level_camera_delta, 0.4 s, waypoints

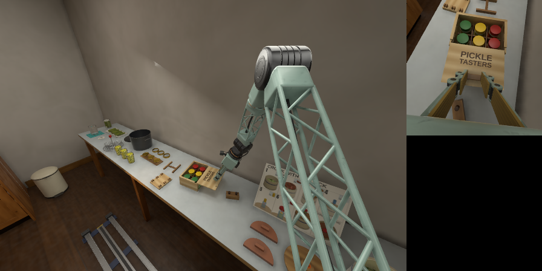R 108 716 761, -38 91 19, 45 0 89, 43. Base. Head 0 27. Camera 830, 0 45 89, 100 0 0

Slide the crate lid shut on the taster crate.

R428505537500500501491 E500500
